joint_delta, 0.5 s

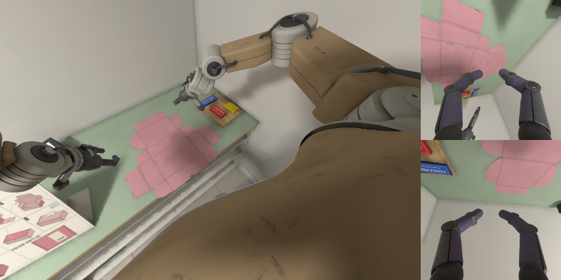R joints 89 36 -108 92 -40 -31 38, 580 -238 246, 66 10 -74, -14 99 0, 29, tips 0 -23 146, 0 23 146. L joints 95 24 -102 113 -65 -30 23, 458 114 272, 51 -19 -84, 78 51 36, 30, tips 0 23 146, 0 -23 146. Torso joints 645. Base. Head -35 57. Camera 76 -46 701, 44 -31 -84, -58 -82 0

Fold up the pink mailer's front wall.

R501493501499493497506501t500500500i500500500 L499510500505505499493501t500500499i500500500 B504447475
